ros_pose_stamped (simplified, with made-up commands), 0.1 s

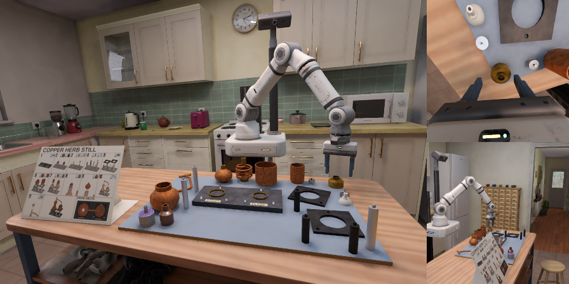R 431 414 77, 0 0 -100, -33 -94 0, 71. Base. Camera 1360 196 402, -93 -30 -20, -29 95 -7
pose: {position: {x: 0.4313, y: 0.4144, z: 0.0766}, orientation: {x: -0.986, y: 0.166, z: 0.001, w: 0.001}}
gripper: {position: 0.0710}
base: {forward: 0.0000, left: 0.0000, turn_left: 0.000}

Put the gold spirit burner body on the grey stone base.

pose: {position: {x: 0.4311, y: 0.4129, z: 0.0731}, orientation: {x: -0.986, y: 0.166, z: 0.001, w: 0.001}}
